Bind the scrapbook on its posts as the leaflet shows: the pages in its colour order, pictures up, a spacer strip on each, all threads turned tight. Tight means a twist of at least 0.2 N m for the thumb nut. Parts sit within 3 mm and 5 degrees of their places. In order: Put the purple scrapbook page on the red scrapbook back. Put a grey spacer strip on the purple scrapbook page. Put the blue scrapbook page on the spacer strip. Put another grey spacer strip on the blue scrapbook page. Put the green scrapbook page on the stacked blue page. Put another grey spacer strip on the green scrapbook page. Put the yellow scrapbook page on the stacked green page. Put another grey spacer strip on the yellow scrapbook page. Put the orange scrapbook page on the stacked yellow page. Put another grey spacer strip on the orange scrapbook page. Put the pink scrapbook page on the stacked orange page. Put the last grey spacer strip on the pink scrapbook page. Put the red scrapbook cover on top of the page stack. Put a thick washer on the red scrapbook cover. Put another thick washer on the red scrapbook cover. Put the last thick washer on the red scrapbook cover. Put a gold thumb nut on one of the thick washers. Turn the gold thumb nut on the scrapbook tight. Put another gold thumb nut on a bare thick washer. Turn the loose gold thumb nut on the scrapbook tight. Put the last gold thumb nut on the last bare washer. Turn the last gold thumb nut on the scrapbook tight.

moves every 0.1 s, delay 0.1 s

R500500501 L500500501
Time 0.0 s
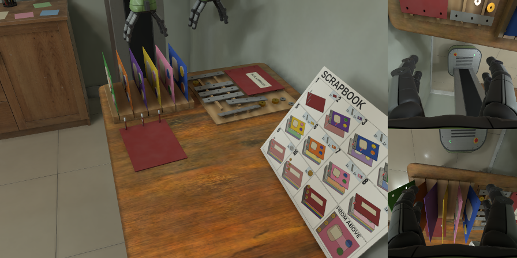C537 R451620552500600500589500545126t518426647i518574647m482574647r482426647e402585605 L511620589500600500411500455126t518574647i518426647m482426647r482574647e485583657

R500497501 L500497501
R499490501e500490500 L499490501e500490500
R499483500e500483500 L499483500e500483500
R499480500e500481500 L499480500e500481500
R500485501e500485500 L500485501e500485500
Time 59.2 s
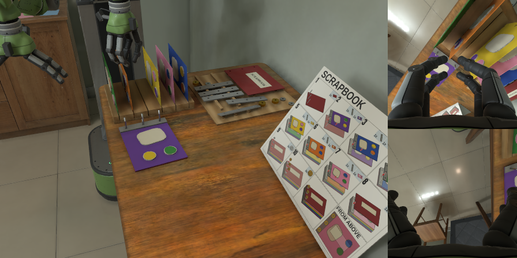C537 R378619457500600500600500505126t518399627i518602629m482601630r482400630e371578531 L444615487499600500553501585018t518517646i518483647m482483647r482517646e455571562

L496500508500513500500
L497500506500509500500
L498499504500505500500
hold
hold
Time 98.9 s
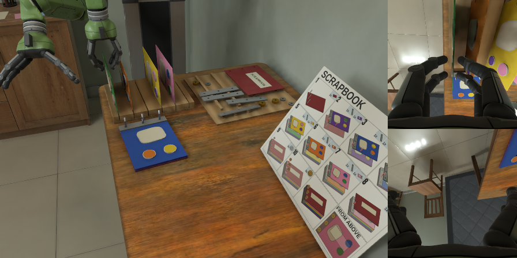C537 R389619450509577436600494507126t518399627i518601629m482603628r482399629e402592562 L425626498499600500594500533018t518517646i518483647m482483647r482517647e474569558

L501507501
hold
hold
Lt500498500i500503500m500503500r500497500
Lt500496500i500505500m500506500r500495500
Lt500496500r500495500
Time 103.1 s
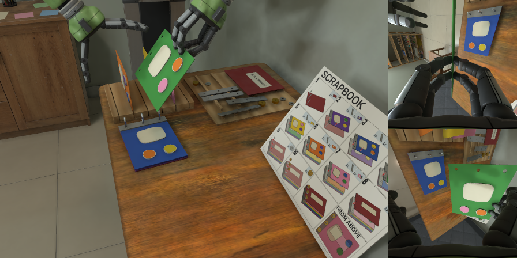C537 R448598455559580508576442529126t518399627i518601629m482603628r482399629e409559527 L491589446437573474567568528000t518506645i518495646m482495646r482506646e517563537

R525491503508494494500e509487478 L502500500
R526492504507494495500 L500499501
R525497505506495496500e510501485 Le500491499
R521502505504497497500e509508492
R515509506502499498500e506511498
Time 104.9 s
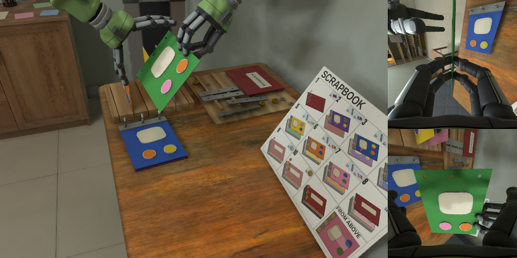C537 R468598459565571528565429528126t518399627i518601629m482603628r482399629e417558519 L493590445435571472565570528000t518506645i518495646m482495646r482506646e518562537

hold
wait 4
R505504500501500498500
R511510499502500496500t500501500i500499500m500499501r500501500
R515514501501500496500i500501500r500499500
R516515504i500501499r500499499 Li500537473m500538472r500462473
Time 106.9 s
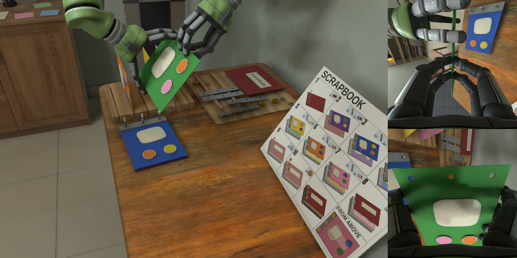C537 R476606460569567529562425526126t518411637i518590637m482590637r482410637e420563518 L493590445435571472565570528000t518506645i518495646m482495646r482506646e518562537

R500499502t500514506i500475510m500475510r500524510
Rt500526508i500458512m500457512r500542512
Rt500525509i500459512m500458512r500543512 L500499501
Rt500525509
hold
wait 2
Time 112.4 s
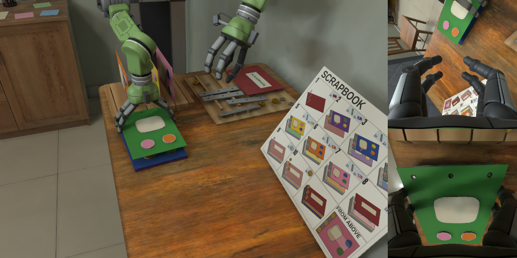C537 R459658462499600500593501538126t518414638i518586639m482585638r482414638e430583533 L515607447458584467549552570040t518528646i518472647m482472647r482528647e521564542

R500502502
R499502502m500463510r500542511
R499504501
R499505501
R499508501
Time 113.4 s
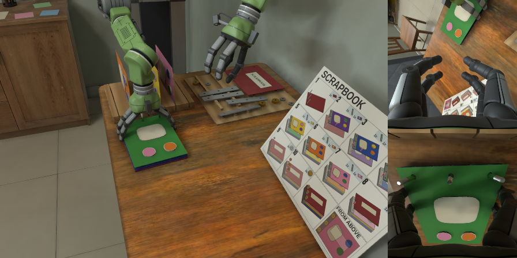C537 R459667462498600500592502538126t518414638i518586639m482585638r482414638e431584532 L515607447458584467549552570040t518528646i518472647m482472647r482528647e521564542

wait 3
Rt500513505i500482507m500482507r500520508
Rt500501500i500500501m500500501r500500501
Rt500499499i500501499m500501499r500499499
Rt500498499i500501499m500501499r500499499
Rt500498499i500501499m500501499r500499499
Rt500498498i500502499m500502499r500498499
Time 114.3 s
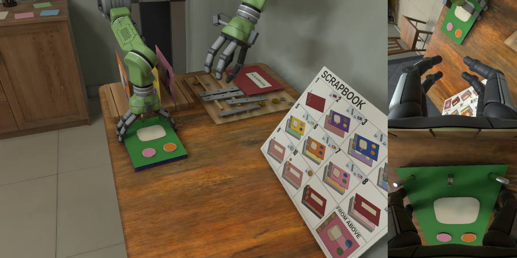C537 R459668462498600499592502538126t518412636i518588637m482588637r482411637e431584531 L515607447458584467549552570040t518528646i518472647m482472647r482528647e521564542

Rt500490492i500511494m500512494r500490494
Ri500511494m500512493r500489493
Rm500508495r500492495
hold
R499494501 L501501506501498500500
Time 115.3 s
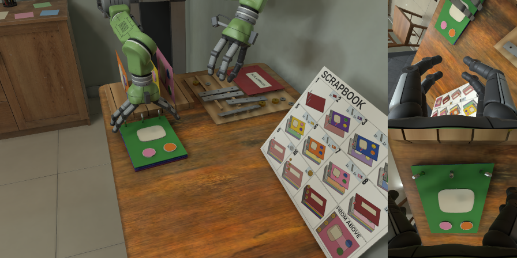C537 R459657462499600499592502538126t518400628i518601629m482601629r482398629e429584534 L517611455463587467542547577040t518528646i518472647m482472647r482528647e519568550

R460464503494500499500 L510523542509484496500
R454466503494500499500 L510524543509484496500
R453468503494500499500e479508518 L511523543510484496500
R453468502493500499500e481507515 L512523542510484497500
R453469502493500499500 L511523540509485497500
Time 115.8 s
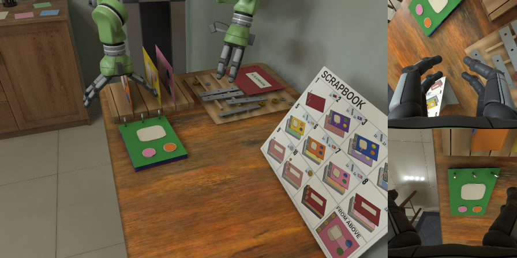C537 R439637463501599488592504538126t518399627i518601629m482602629r482397628e419587544 L523624478478594473520531593040t518528646i518472647m482472647r482528647e515575568

R453468502493500499500 L510521537508486497500
R454469503493500499500 L508516530507489497500
R454468503493500499500 L506512522505492497500
R456470502493500499500 L503507513503495498500
R460472502494500500500 L501503506
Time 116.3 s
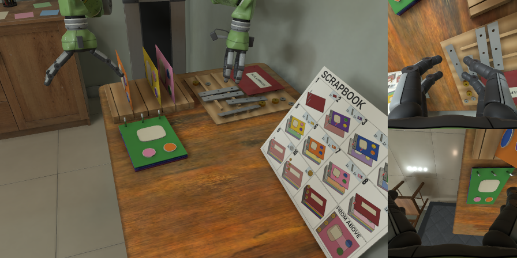C537 R413619463504596473593506537126t518399627i518601629m482602629r482397628e408587552 L529634495489598482498518598040t518528646i518472647m482472647r482528647e512578580

R467477502495500500500
R476483502
R486490502498500500500 L500500501
R494495501
hold
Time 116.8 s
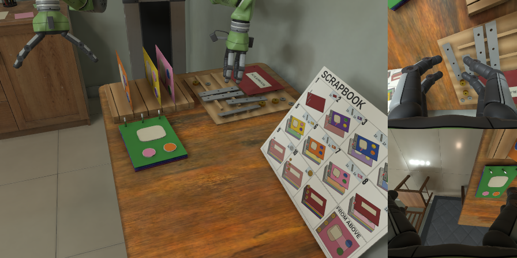C537 R400610463505594467593508537126t518399627i518601629m482602629r482397628e405586552 L529634496489598482498517598040t518528646i518472647m482472647r482528647e512578580

hold
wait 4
R501500501
hold
hold
hold
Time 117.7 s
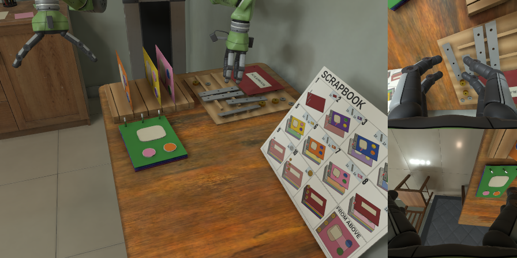C537 R400610463505594466593508537126t518399627i518601629m482602629r482397628e405586553 L529634496489598482498517598040t518528646i518472647m482472647r482528647e512578580

B499496500
B495485499
B490471499
B487463499
B488464498
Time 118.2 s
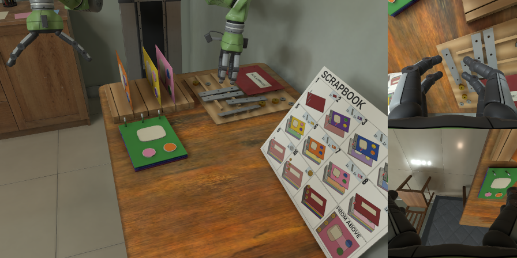C537 R393609464504594466592509537126t518399627i518601629m482602629r482397628e398586554 L522635497488598483498517598040t518528646i518472647m482472647r482528647e505578582

B492475498
hold
hold
hold
R505498500
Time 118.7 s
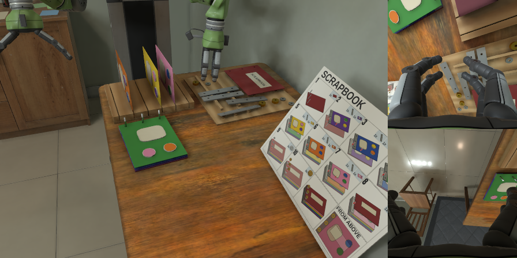C537 R383610466504594466593509537126t518399627i518601629m482602629r482397628e388586556 L512635499489598483498517598040t518528646i518472647m482472647r482528647e495578583

hold
hold
hold
hold
hold
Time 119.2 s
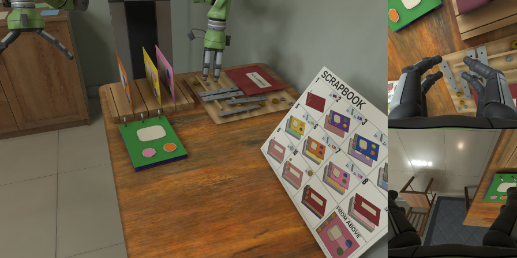C537 R381610467505594466593508536126t518399627i518601629m482602629r482397628e388586556 L510634499489598482498518598040t518528646i518472647m482472647r482528647e495578583

hold
L503490504501499500500
Re500499500 L502477508501497499500e500499502
L502464512502496499500e500499501
L503457515503495499500e501496499
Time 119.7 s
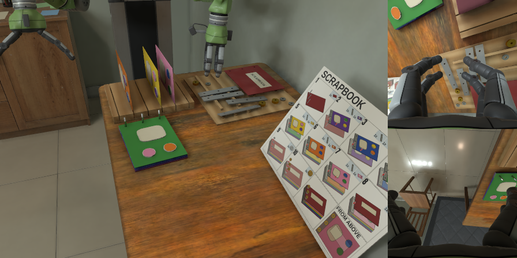C537 R383610466505594466593508537126t518399627i518601629m482602629r482397628e388586556 L512628501490598483496516599040t518528646i518472647m482472647r482528647e495577584

L505451516504494499500e502491498
L507452518504493499500e502488496
L509463523506491498500e501488500
L510481529507489498500e499495506
L509511527507490498500
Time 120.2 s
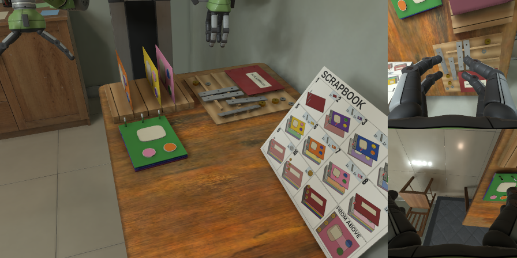C537 R382610466505594466593508537126t518399627i518601629m482602629r482397628e388585556 L515607511495599489483510598040t518528646i518472647m482472647r482528647e495574585

L507537521505492498500
L505551517504494498500
L504553515504495499500
L504553514503495499500
L504552513502495499500
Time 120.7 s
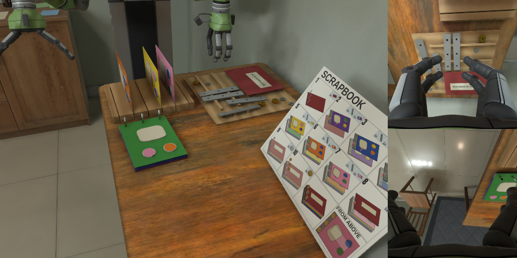C537 R382610466505594466593508537126t518399627i518601629m482602629r482397628e388586556 L518628520498600497470502595040t518528646i518472647m482472647r482528647e493584591

L504548512502495499500
L503542510502496499500
L502532506
Re500499499 L501522503e499513504
L500511502499500499500
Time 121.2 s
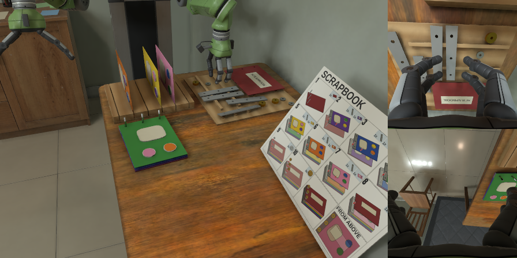C537 R382610466505594466593508537126t518399627i518601629m482602629r482397628e388586556 L520650525499600500464499593040t518528646i518472647m482472647r482528647e491593596

hold
hold
hold
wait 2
L500500500
hold
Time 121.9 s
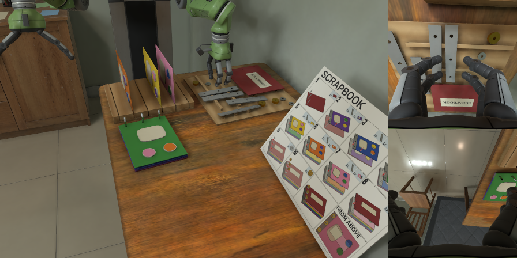C537 R382610466505594466593508537126t518399627i518601629m482602629r482397628e388585556 L520652525500600500464500593040t518528646i518472647m482472647r482528647e491595597

hold
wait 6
L498509502t500499500i500502499m500503499r500497499
L497518503t500495499i500508498m500509498r500492498
L498520504t500499500i500503499m500503499r500497499
L499517502t500495499i500508498m500508498r500492498
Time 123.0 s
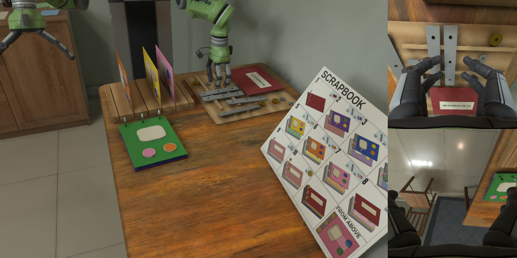C537 R382610466505594466593508537126t518399627i518601629m482602629r482397628e388585556 L519656525500600500464500593037t518527646i518474646m482475646r482526646e490596597

L499512503t500501501i500497501m500496501r500503501
L499508504
L498505505
L498506507i500495502m500494502
L498508507i500495502m500494502
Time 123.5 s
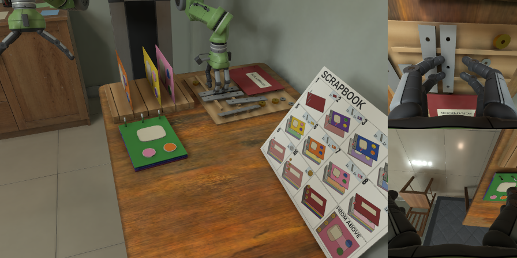C537 R382610467505594466593508537126t518399627i518601629m482602629r482397628e388585556 L519661526500600499464501593033t518526647i518477645m482477645r482525646e490597599

L498509508t500497499i500500501m500500501r500498500
L498509507t500494500i500507501m500507501r500492500
Li500510501m500509501r500490500
Lt500496500r500495500
L498510507t500495500i500505500m500505500r500496500
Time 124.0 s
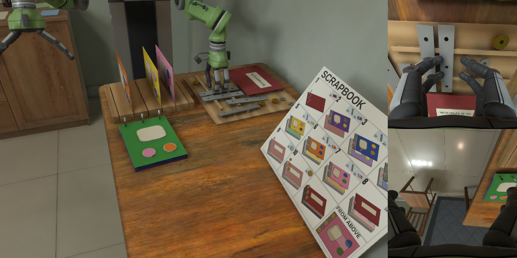C537 R382610466505594466593508537126t518399627i518601629m482602629r482397628e388585556 L518661527501600497464503593030t518521647i518476647m482476646r482520646e489597600

Li500506500m500506500
Li500506499
Li500506500
Lt500499500i500501500m500501500
Lt500495498i500505498m500505498r500494498
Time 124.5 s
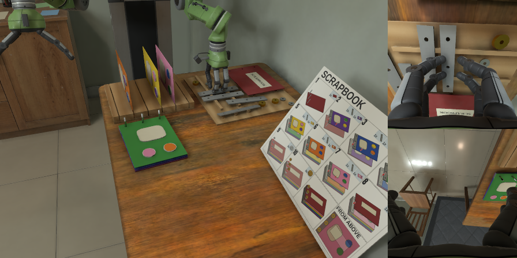C537 R382610467505594466593508537126t518399627i518601629m482602629r482397628e388586556 L518661527501600497464503593020t518516647i518481646m482481646r482516646e489598601

Lt500492497i500510497m500510497r500488496
Lt500490496i500514496m500514496r500485494
Lt500492497i500513496m500513496r500488495
Lt500507503i500495504m500495504r500508503
Lt500510504i500490505m500490505r500511504
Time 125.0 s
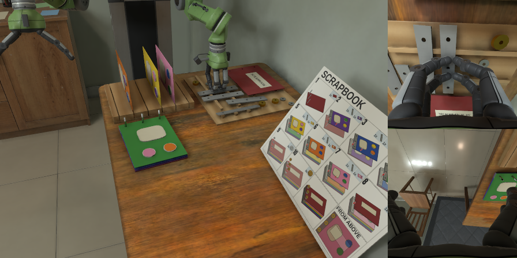C537 R382610466505594466593508537126t518399627i518601629m482602629r482397628e388585556 L518662528500600498464502593000t518507643i518492642m482492642r482507643e489598600

L500500501500500500500t500512504i500489506m500489506r500513505
Lt500504501i500488506m500488506r500506502
L501502499i500488505m500488505r500501500
Li500489504m500489504r500498499
Lt500499500i500489504m500489504r500498499
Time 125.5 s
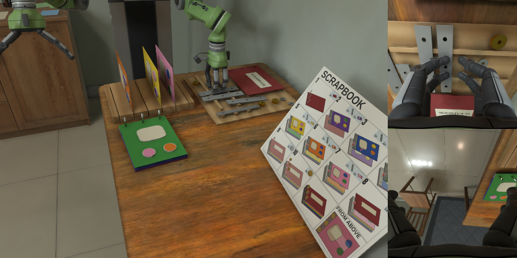C537 R382610467505594466593508537126t518399627i518601629m482602629r482397628e388585556 L518661528501600498464502593015t518517647i518487646m482487646r482518647e489597600

hold
hold
hold
Lt500503500i500489502m500489502r500503500
Lt500509500i500483501m500483501r500509500
Lt500510500i500480500m500480500r500510500
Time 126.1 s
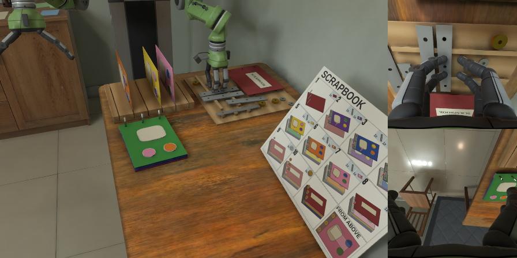C537 R382610467505594466593508537126t518399627i518601629m482602629r482397628e388585556 L518661527501600498464503593020t518518647i518482648m482481648r482518647e489597600

Li500480500m500481500
Li500484500m500484500
Li500489500m500489500
L500505502i500494500m500494500
L499508504502500501500i500497501m500497501
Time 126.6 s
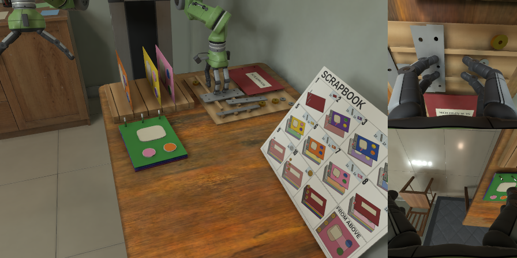C537 R382610467505594466593508537126t518399627i518601629m482602629r482397628e388585556 L518661527501600497464503593045t518527647i518465646m482465647r482527647e489597601

L499511505503500501500t500495500i500496501m500496501r500496500
L499511505t500494500i500499501m500499501r500490500
Lt500494500r500490500
Lt500494500r500495500
Lt500498500i500501501m500501501
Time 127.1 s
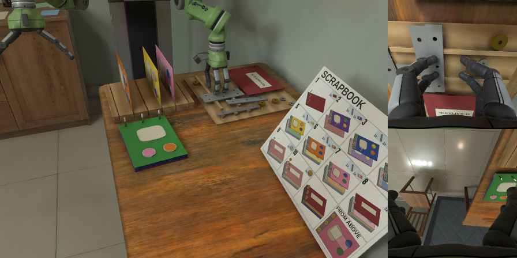C537 R382609467505594466593508537126t518399627i518601629m482602629r482397628e388585556 L518661528501600497464503593041t518521647i518464646m482464646r482520647e489598601

Lt500496498i500507500m500507500r500496498
Lt500496497i500509499m500509499r500493497
Lt500496498
Lm500507500
Lt500497500i500509500m500509500r500496499
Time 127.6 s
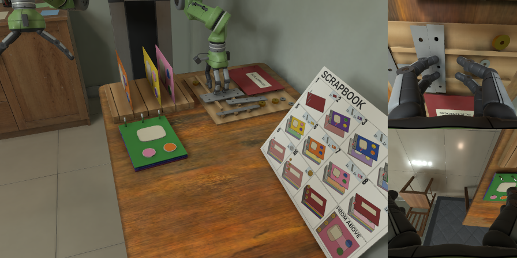C537 R382610466505594466593508537126t518399627i518601629m482602629r482397628e388585556 L518661527501600497464504593032t518515644i518467645m482467645r482513644e489598601

Lt500497500i500510500m500510500r500495499
Lt500496499i500512499m500512499r500494498
Lt500495499i500512499m500512499r500493498
Lt500494498i500512499m500512499r500493498
Lt500494498i500511499m500511499r500494498
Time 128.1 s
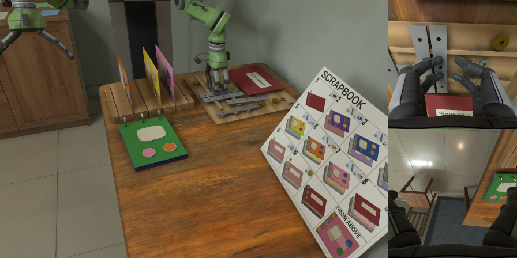C537 R382610467505594466593508537126t518399627i518601629m482602629r482397628e388585556 L518662527501600497464503593018t518510644i518476644m482476644r482506642e489598601

Lt500496499i500506500m500507500r500496499
Lt500502502i500497502m500497502r500503502
Lt500511505i500490505m500490505r500515506
Lt500511504i500501504m500501504
Li500502505m500502505
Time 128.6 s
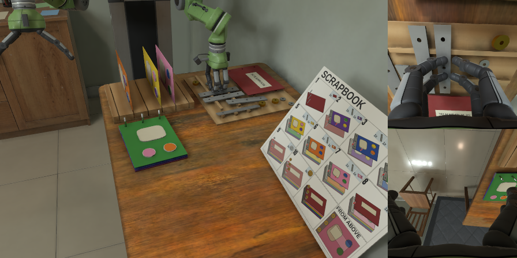C537 R382610466505594466593508537126t518399627i518601629m482602629r482397628e388585556 L518662528501600498464502593009t518508645i518483643m482483643r482505643e489598600

Li500502505m500502505
Li500501504m500501504
hold
Li500498503m500498503
Li500497503m500497503
